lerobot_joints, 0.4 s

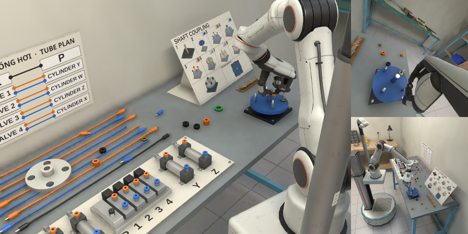R joints 18 22 103 -63 71 90, 553 -302 109, 1 -1 -100, -24 -97 0, 6, tips 25 47 154, 26 83 156, 9 64 89, -15 61 79, -31 59 72. Torso joints 516. Base. Camera -376 625 880, 73 -39 -56, -50 -87 -4
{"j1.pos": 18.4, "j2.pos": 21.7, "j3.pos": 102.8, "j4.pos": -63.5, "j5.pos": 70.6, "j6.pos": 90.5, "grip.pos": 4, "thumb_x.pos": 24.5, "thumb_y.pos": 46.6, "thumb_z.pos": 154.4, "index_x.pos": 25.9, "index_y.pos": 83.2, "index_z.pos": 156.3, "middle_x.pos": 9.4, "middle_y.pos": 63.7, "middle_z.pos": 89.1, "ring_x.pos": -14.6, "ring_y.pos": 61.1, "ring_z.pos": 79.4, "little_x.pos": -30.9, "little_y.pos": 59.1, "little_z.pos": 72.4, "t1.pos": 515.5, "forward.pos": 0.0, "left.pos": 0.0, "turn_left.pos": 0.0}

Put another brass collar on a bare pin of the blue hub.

{"j1.pos": 18.3, "j2.pos": 22.9, "j3.pos": 103.0, "j4.pos": -63.1, "j5.pos": 69.9, "j6.pos": 91.3, "grip.pos": 0, "thumb_x.pos": 25.4, "thumb_y.pos": 56.5, "thumb_z.pos": 150.1, "index_x.pos": 27.5, "index_y.pos": 73.6, "index_z.pos": 151.6, "middle_x.pos": 9.4, "middle_y.pos": 63.8, "middle_z.pos": 89.0, "ring_x.pos": -14.9, "ring_y.pos": 61.7, "ring_z.pos": 79.0, "little_x.pos": -30.2, "little_y.pos": 59.0, "little_z.pos": 72.5, "t1.pos": 515.6, "forward.pos": -0.1, "left.pos": -0.1, "turn_left.pos": 0.0}
